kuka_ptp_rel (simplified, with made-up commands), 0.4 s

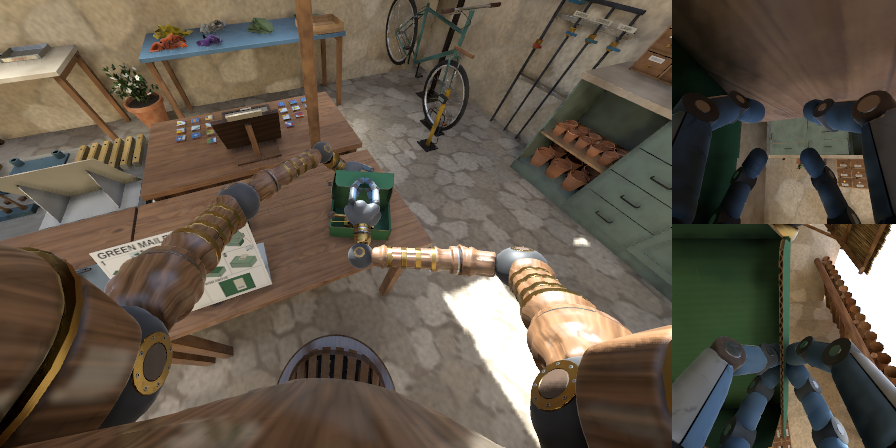R joints 39 55 -122 110 -54 -88 148, 712 -37 1018, 99 1 15, -10 -71 70, 3, tips 0 -11 176, 12 1 177, 1 12 177, -10 -1 176. L joints 16 60 -77 47 107 -60 -123, 832 -73 860, -1 -74 -67, 71 47 -53, 60, tips 0 40 179, 39 0 179, 0 -40 178, -39 0 179. Torso joints 393. Base. Camera 109 7 1626, 56 6 -83, 10 -99 0

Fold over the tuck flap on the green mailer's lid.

R: PTP_REL {A1 1.71, A2 0.82, A3 0.88, A4 7.71, A5 6.81, A6 -1.74, A7 -6.07}
R: GRIP(6.2)
R: SET_thumb({thumb_x -1.0, thumb_y -16.9, thumb_z 10.4})
R: SET_index({index_x 12.6, index_y 5.6, index_z 7.0})
R: SET_middle({middle_x 6.9, middle_y 13.7, middle_z 7.2})
R: SET_ring({ring_x -20.7, ring_y -1.7, ring_z 14.0})
L: PTP_REL {A1 -0.16, A2 -0.79, A3 -0.50, A4 2.07, A5 -1.21, A6 1.52, A7 1.93}
L: GRIP(59.8)
